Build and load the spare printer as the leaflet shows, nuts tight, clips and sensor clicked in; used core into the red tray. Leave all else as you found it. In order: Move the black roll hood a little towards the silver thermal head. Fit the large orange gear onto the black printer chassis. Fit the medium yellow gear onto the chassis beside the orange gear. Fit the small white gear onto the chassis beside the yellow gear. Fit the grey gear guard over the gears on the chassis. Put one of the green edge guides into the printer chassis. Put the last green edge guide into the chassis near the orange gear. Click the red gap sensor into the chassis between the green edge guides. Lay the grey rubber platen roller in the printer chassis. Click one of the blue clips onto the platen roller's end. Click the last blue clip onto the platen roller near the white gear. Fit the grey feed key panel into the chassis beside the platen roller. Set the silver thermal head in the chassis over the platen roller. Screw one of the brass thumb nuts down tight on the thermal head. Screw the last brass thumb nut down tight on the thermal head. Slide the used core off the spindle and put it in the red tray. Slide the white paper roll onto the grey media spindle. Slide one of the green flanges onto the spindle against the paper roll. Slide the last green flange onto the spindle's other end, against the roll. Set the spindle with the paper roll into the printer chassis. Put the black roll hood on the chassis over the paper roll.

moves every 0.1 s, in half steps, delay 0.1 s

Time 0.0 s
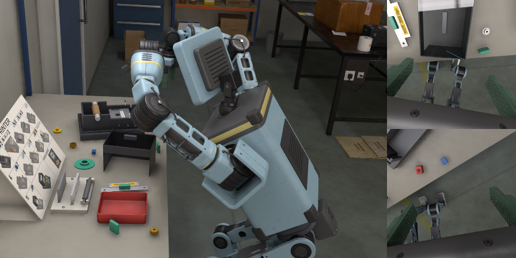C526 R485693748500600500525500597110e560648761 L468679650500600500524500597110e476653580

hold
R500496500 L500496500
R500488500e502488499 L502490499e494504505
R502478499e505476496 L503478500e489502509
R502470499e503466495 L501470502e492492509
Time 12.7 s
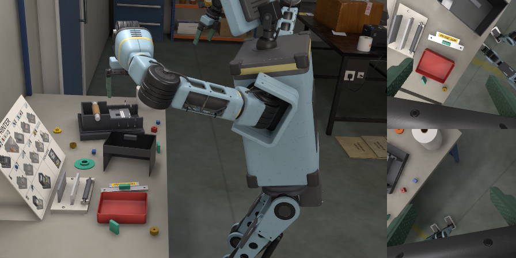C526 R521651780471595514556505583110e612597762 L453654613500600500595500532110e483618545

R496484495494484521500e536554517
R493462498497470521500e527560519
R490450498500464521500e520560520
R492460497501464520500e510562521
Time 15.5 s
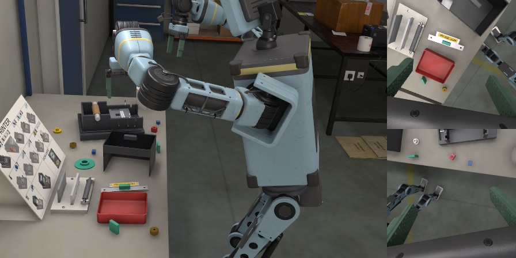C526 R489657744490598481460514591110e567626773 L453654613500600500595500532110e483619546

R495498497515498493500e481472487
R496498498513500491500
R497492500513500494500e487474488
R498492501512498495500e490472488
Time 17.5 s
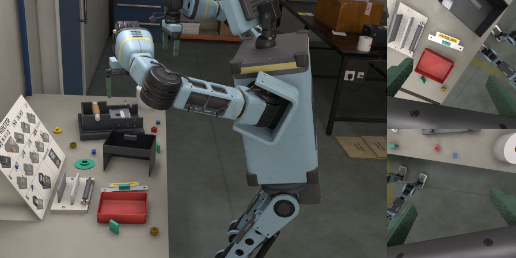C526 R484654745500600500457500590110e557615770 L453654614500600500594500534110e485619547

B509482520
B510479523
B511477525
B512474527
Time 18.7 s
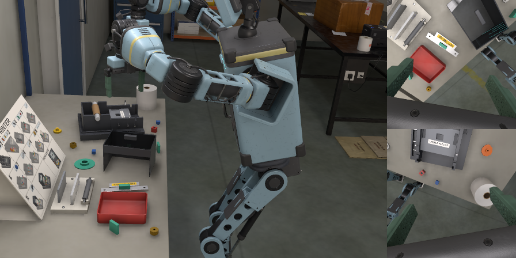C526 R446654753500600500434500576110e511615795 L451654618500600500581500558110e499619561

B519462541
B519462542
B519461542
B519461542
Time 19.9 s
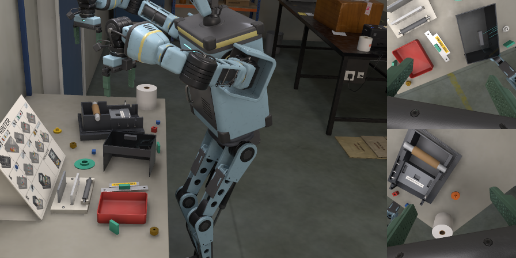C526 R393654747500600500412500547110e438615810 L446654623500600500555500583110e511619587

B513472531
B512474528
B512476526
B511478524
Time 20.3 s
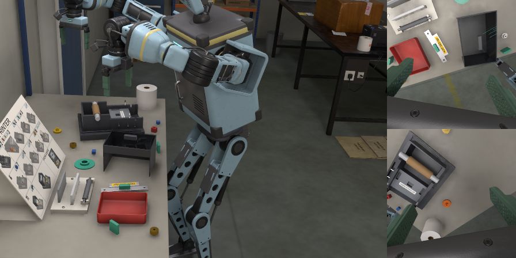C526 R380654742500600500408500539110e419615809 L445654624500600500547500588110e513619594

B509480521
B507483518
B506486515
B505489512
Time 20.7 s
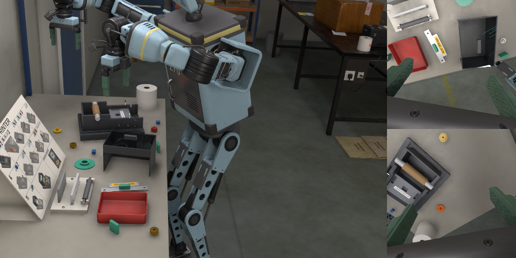C526 R372654739500600500406500533110e406615807 L443654624500600500542500591110e513619599

B504492509
B503495505
B501497502
hold
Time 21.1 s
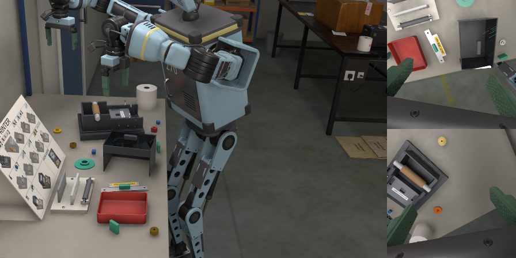C526 R369654737500600500405500531110e400615806 L443654624500600500540500592110e514619601

hold
hold
hold
hold
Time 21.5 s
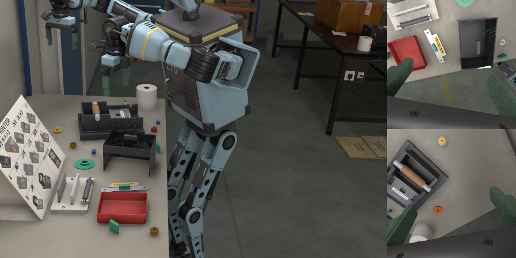C526 R369654737500600500405500531110e400615807 L443654624500600500540500592110e514619601

hold
hold
R514530517501514489460 L506526513500494500460
R531564534502526477460 L513556528500488500460
R540588547505536469460 L517580541500486500460
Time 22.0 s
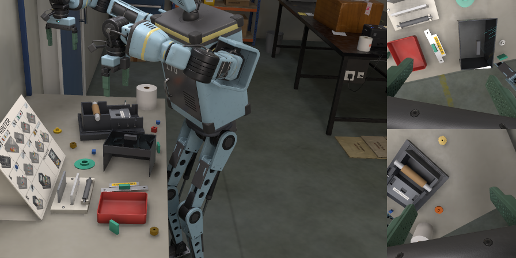C526 R370656738503600500406503535108e400616808 L444656625500600500538500592106e514620601

R546594550508540467460 L518586545500484500460
R548598554511542464460e508542540 L520590546500482500460e502532493
R548596554514540464461e510538536 L520592546500480500469e499530496
R548596554517540464500e510542533 L520592548500480500500
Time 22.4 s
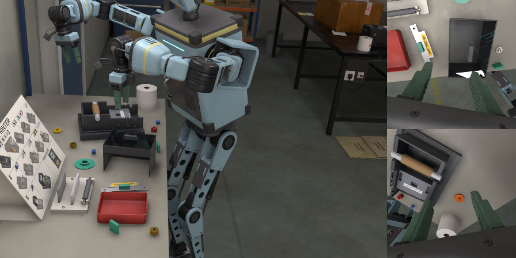C526 R380677749527596501423521560050e401626817 L447675635500600499527501596049e515627599

R548598554520538465500e508538525 L520590548502482499500
R545596553523538465500 L517580541502484499500
R545594553524536466500 L514564532501488502500
R547596555527534467500 L510538518
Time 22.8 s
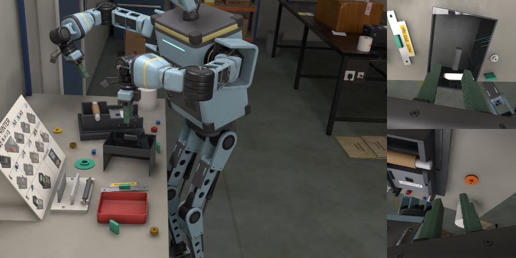C526 R390697761552585503451527583026e403634823 L451694645500600500513500599032e513635599

R547594552528532465500 L502510506500498500500
R544592552531530466500 L500498500
R544592552532528467500 L500500500
R539582546531524471500
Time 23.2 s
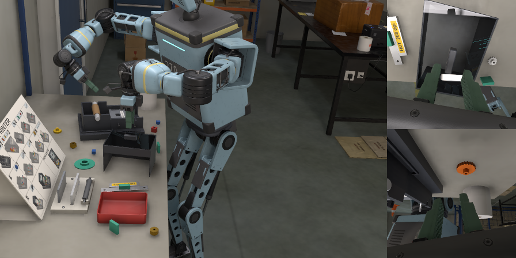C526 R402721774576565504483514597026e402646822 L453698647500600500510500599032e512637599

R532568538526518475500
R519540523515510487500
hold
R500500500500500500500
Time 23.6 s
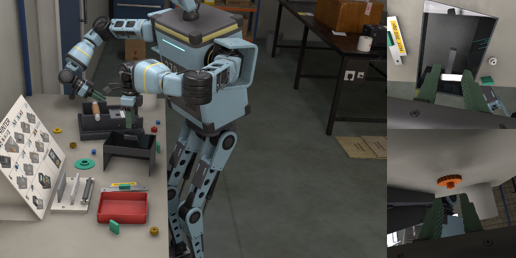C526 R408732781585553504495500600026e401651819 L453699647500600500510500599032e512637599

hold
hold
L499526498
L499548498500498500500
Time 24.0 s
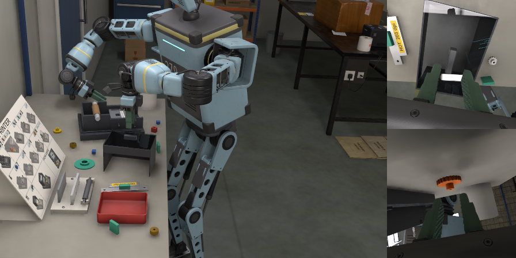C526 R408733781585553504495500600026e401652819 L453698647500600500510500599032e512637599

L500552500
L500542500
L500536500
L500530500
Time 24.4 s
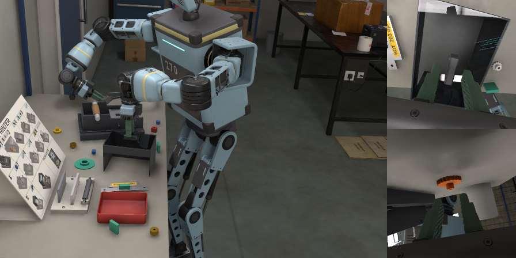C526 R408732781585553504495500600026e401651819 L453708647500600500509500600032e511643599

L501518502
hold
hold
L500500500500500500468
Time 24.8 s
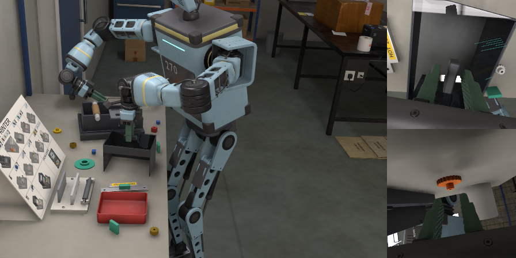C526 R408732781585553504495500600026e401651819 L453712647500600500509500600032e511645599

hold
hold
hold
L502494499
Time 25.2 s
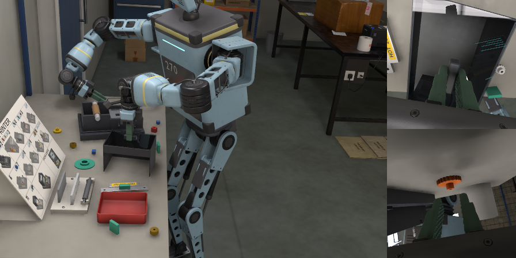C526 R408732781585553504495500600026e401651819 L453713647500600500509500600013e511645599

L505464496500498500500e506476495
L512436492500494500500e516460491
L534444481500484500500
L553474473500476500500
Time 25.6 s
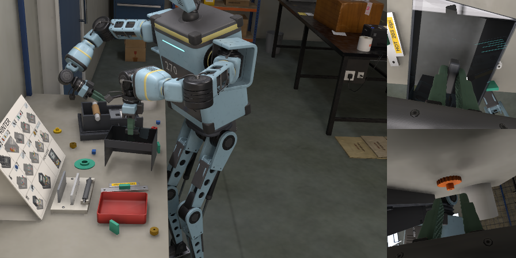C526 R408732781585553504495500600026e401651819 L456703645500600500504500600013e516639597

L541518478502482499500
L516544491
L502536499500498500500
L498512501
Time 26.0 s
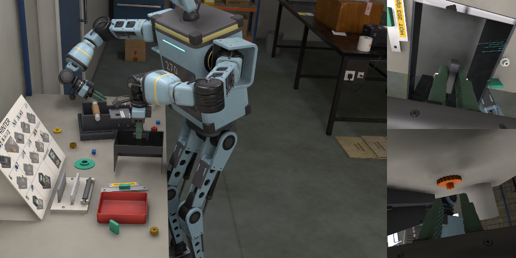C526 R408732780585553504495500600026e401652819 L462708642500600500495500600013e522642595

L501500502500500500500
hold
L500500500
L499506498
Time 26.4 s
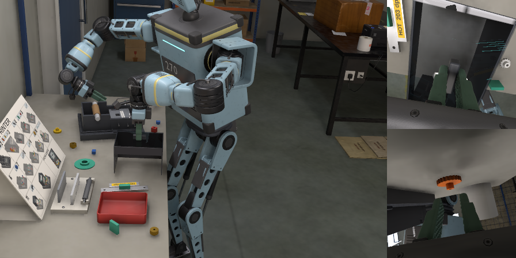C526 R408732781585553504495500600026e401652819 L462709642500600500495500600013e522643596

R500500500 L500514500
L500518500
L500516500
L500508500
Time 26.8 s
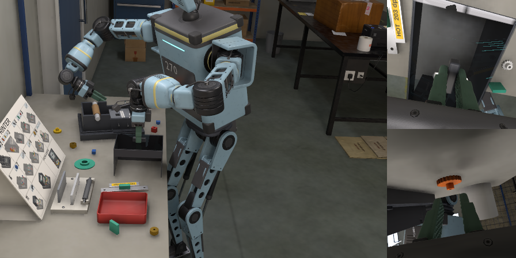C526 R408732781585553504495500600026e401652819 L462712642500600500495500600013e521644596

L500502500
hold
hold
R520512499
R540524500
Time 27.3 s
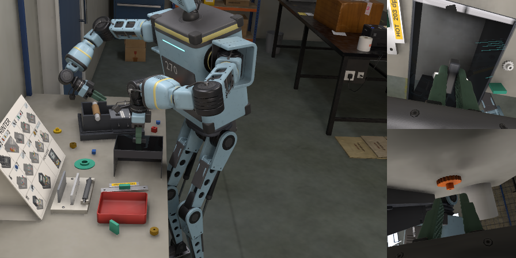C526 R408733781585553504495500600026e401652819 L462713642500600500495500600013e521645596

R543526501
R535522501
R530518501e510514512
R524516501e510514512
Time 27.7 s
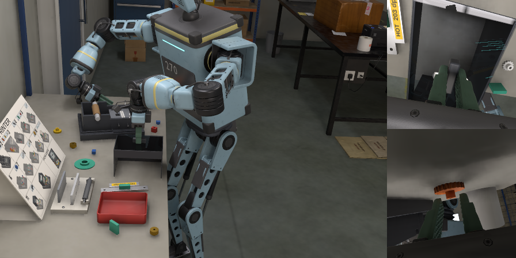C526 R417738781585553504495500600026e403653821 L462713642500600500495500600013e521645596

R514510501
hold
hold
R499500498501500502474 L500504500500500500519
hold
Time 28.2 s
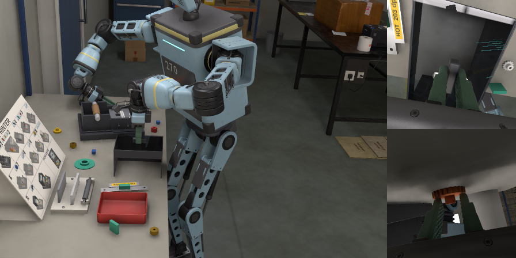C526 R420740781585553504495500600026e404655823 L462713642500600500495500600013e521645596

R500500500500500500500 L500502500
hold
R500494500 L500494500
R500466500 L500468500
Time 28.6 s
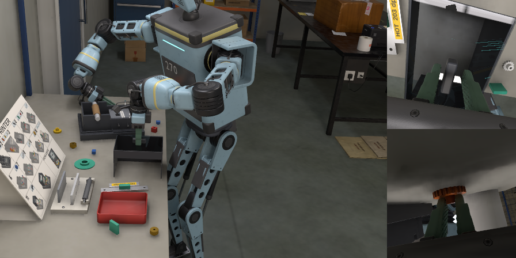C526 R419739781585553504495500600013e404655823 L462713642500600500495500600032e521645596

R500432497496496501500 L496440495500498500500
R503406495484488503500 L478436471499486498500e500464500
R505396490475480505500 L455450444500474500500e494470502
R504400480464470507500 L438468424500466500500e487482503
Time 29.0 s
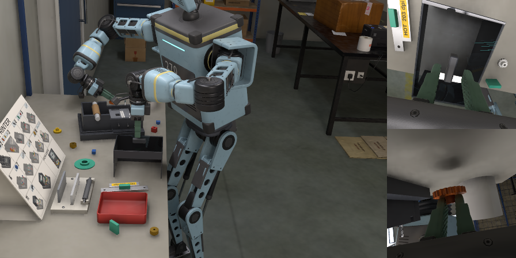C526 R420727780584555505491505599013e407650829 L460703639500600500491500600032e522640596

R504412471455460509500 L430482415500462500500e477494507
R507434462450452509500 L434488420500464500500e472496508
R509458455447448509500 L446490433500470500500
R512478453448444507500 L468496462500482500500
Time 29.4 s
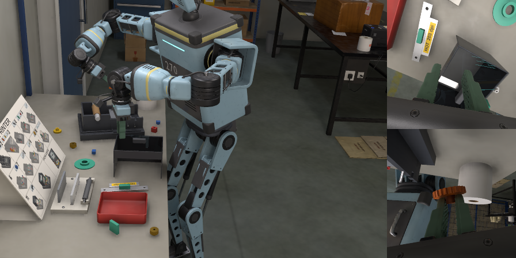C526 R421708774577563509463533587013e410644834 L446697622500600501465500594032e518637597

R511484451451444507500
R511492451453442506500e475492464
R511496451453442506500e474492457 L501502502498500501500
R511498448456440506500
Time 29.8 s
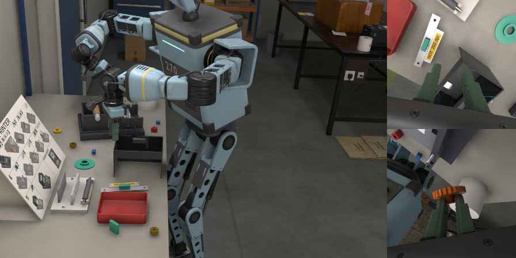C526 R423704764568571515431556546013e405644827 L442697618501600501457500590032e515637598

R511502448459438504500
R511502448460436502500
R511502448462434501500
R511502448466434500500
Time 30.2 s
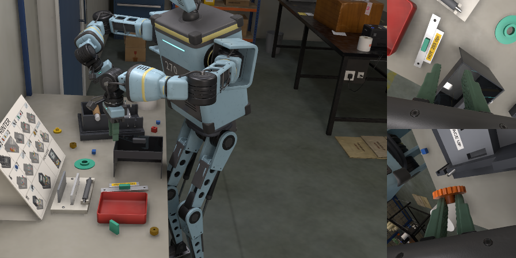C526 R425704753558579521421560491013e399644817 L442697618500600500457500590032e515637598

R511502451467432499500e477500433
R510502450469432498500e480498433
R510502450472432498500e483502431
R511502448475430495500e485504426
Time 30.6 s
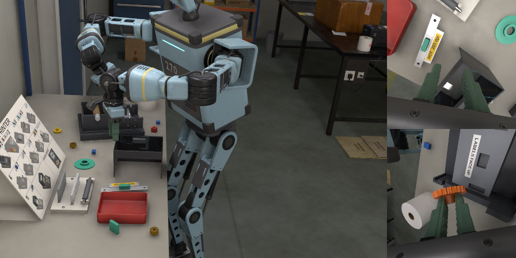C526 R428705742546585527439552440013e394644803 L442697618500600500457500590032e515637598

R511502448476428494500
R510502450479428494500
R510500450481428493500
R511500448485426492500e501502421
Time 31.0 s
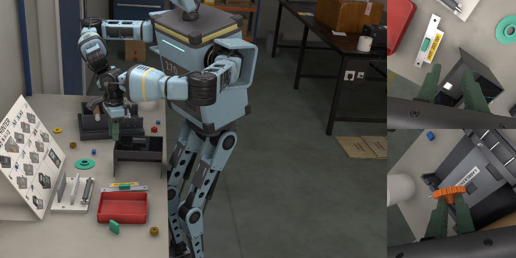C526 R430705731533588533483540410013e391645786 L442697618500600500457500590032e515637597

R511500448487426490500e505500420
R510502450490426488500e508502423
R511502451491426487500e512504424
R510502450494426487500e516494423
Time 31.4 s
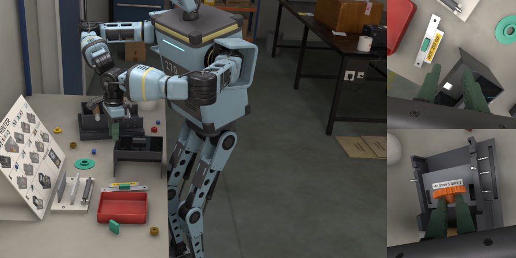C526 R433705718519590540544529415013e393646765 L442697618500600500457500590032e515637597

R510502450497428487500e520478422
R511504451500428484500e525474421
R511506451503426482500e529474423
R509510453506426482500e533478425
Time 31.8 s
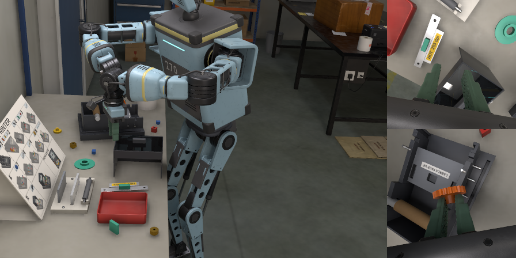C526 R435706709507590544581521445013e396643752 L442697618500600500457500590032e515637598

R508518454507428481500e536482428
R506534461509428479500e535504436
R504550471512432480500e534528447
R501566489510448484500e525542468
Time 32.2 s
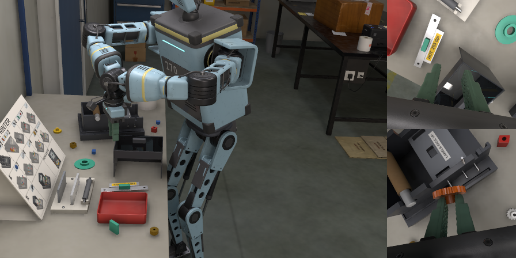C526 R436710699494587549600509496013e404640737 L442697618500600500457500590032e515637597

R497576505507466489500e514544486 L500500500
R495572515503482495500
R494558518
R496532514
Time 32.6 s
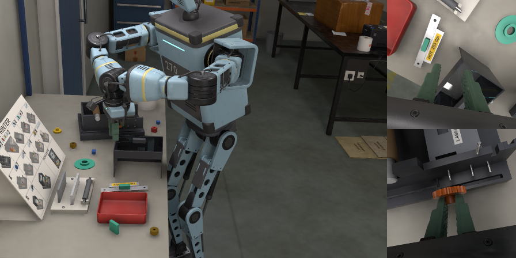C526 R436725699487584552597500525013e408649732 L442697618500600500457500590032e516637598

hold
R500500500
hold
hold
R501504507500498500500
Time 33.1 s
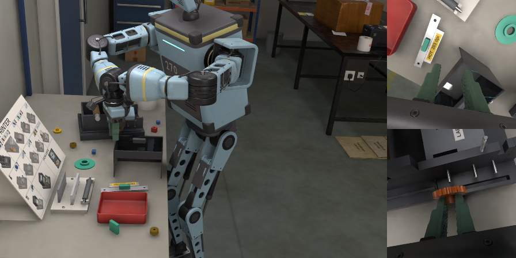C526 R435729700487585552597500525013e407652733 L442697617500600500457500590032e516637598

R503508513
R502506514
R499502511
R498502510
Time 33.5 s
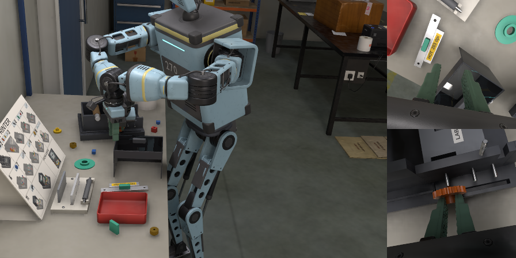C526 R436730703486585551597500526013e406652734 L442697618500600500457500590032e516637598

R498504510
R498502510
R496500511
hold
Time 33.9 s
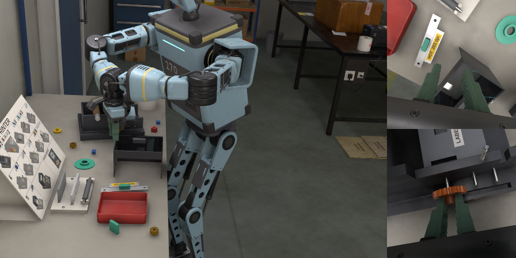C526 R436731704486585551597500526013e405652736 L442697617500600500457500590032e516637598

hold
hold
hold
R498500507
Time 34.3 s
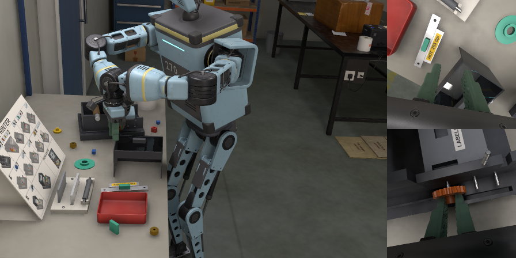C526 R435731705486585552597500526013e405652736 L442697618500600500457500590032e516637598

R498500513
R495500515
R495500515
hold
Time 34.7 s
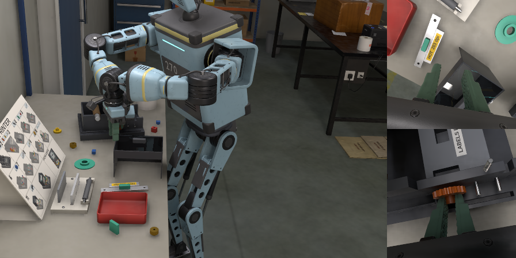C526 R434731708486585551597500526013e404652738 L442697618500600500457500590032e516637598

hold
hold
R500500500500500500510
R500500500500500500508
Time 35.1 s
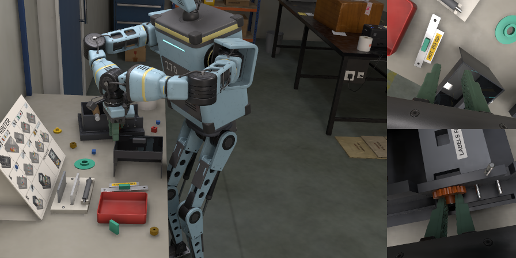C526 R434731708486585551597500526021e403652739 L442697617500600500457500590032e516637598

hold
hold
R502490490
R508470472
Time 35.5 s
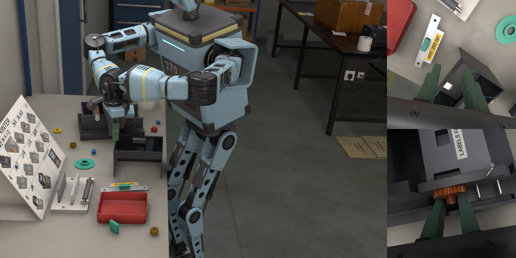C526 R434730708486585552597500526021e403652739 L442697618500600500457500590032e516637598

R508444467497506503500e507464481
R503420476492518509500
R494420490485536516500
R484446500477554522500
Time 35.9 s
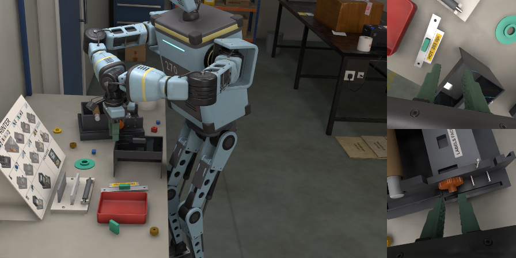C526 R435717702487586549598506517021e404645737 L442697617500600500457500590032e516637598

R475472505474566528500
R471488506475570526500e476476546
R468494506475572524500
R467496507476572521500
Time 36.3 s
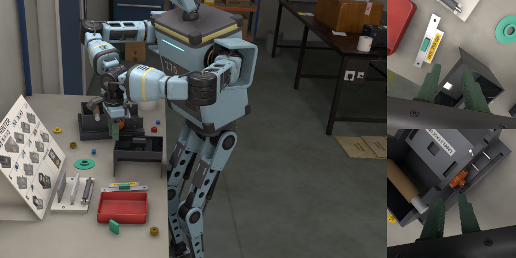C526 R430711703491592537591522466021e399638746 L442697618500600500457500590032e516637598

R468496509476574518500
R467498507476576515500
R465500509478576514500e484494558
R465500509479576513500e488494557
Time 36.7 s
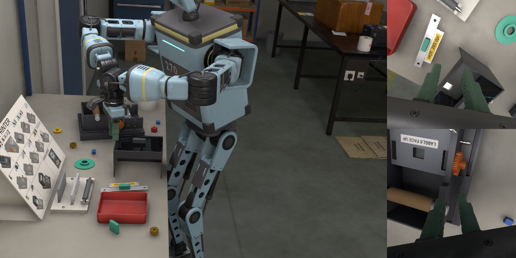C526 R423711705496597524555522419021e394637758 L442697618500600500457500590032e516637597

R465500509481576508500e490498559
R465500509481576506500e491504560
R467502510483578501500e491508560
R465500509483578499500e494506561
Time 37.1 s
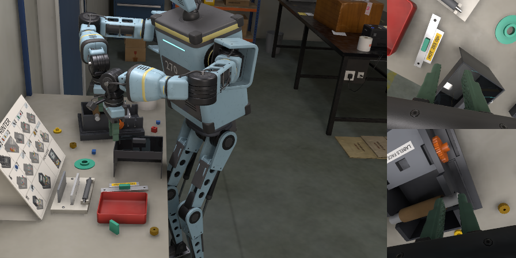C526 R414711707501600508493508401021e392637774 L442697618500600500457500590032e516637598

R464500510483578496500e497508558
R464498507483578496500e500508558
R465500509485576492500e501512554
R465500509487576488500e504510554
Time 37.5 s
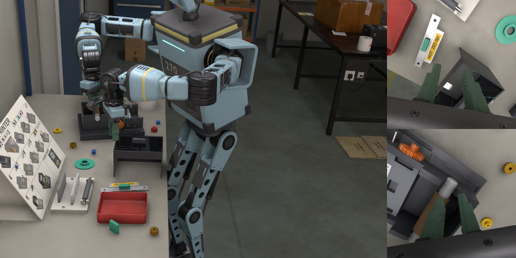C526 R406710709506600494439499421021e391638787 L442697618500600500457500590032e516637597

R465502509488578486500
R464498507489578483500
R464500510489576481500
R464500510490576479500
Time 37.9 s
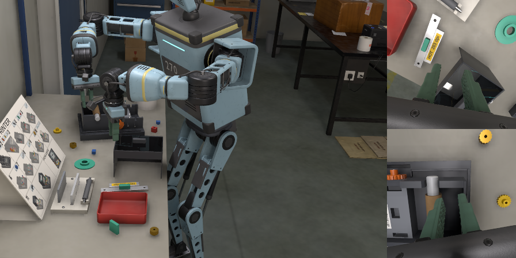C526 R400710711511598482408503461021e392641795 L442697618500600500457500590032e516637598

R465498509491574477500e510506539
R465500509492574472500e510504536
R465498509492574470500e510506536
R465498509493572467500e510510533
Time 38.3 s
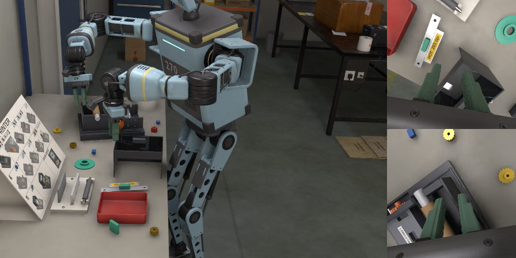C526 R392710713515594469403520515021e395643804 L442697618500600500457500590032e516637598

R465498509494570465500e509510529
R464496510494570463500e509508526
R465500509495568460500e509508523
R465498509496566459500
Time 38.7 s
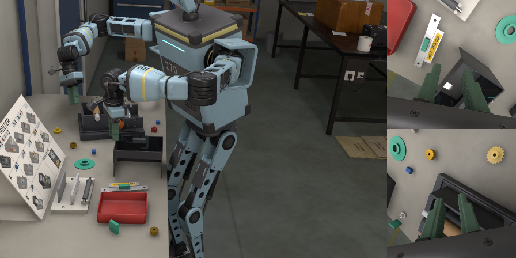C526 R383710715520586454439548563021e397645812 L442697618500600500457500590032e516637597

R467502510499564456500
R467506510499564453500
R465506509498562452500
R465506509498560449500
